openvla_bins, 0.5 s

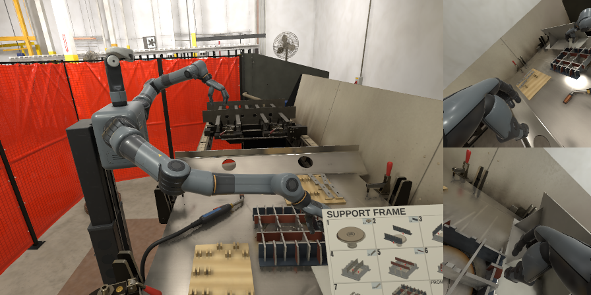R 338 284 839, 15 93 34, 97 -7 -22, 16, tips 21 20 125, 25 61 122, 6 44 74, -13 40 66. L -19 -248 1379, 5 94 33, -97 -3 23, 45, tips 17 -16 123, 26 -78 125, 6 -77 125, -15 -78 121. Base. Camera 714, -5 -94 -34

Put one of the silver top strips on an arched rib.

127 119 139 128 127 131 40 128 128 128 128 126 128 128 128 128 128 128 128 128 128 128 128 128 128 119 128 128 128 128 128 128 128 128 128 128 128 128 128 128 128
